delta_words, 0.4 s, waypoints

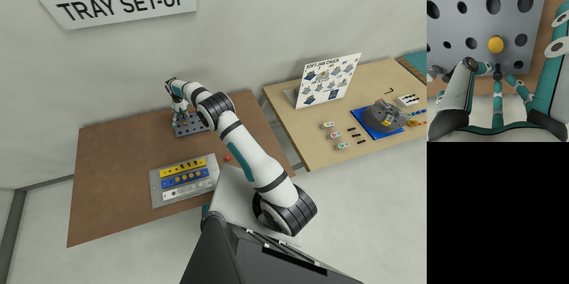R -206 809 569, 0 100 0, -75 0 66, 31, tips 0 -24 146, 112 -36 130, 14 19 146, -14 18 146, -112 -36 130. Base. Head 18 66. Camera 875, 0 91 41, 100 0 0

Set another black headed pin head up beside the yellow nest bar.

R right 1 down 2 near 1 tipaway 0 close 16t500509501i500500501m495493501r504494501l500500500 B500500500
